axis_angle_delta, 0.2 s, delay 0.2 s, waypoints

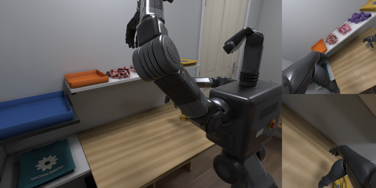R 534 -49 983, 0 -1 -100, 100 0 0, 96, tips 15 -12 123, 21 106 124, 4 106 125, -13 107 122, -28 104 102. L 301 327 1450, 0 -1 -100, -100 0 0, 96, tips 15 12 123, 21 -106 124, 4 -106 125, -13 -107 122, -28 -104 102. Base. Camera -315 694 1493, 81 -46 -35, -51 -86 -5

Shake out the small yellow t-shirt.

right position: -0.1 -1.1 0.0; rotation: 0.96 -0.19 -0.21 0.4; thumb: 0.0 0.0 0.0
left position: -0.2 -1.5 0.3; rotation: 1.00 -0.06 -0.07 0.5
base: -0.1 0.3 0.7
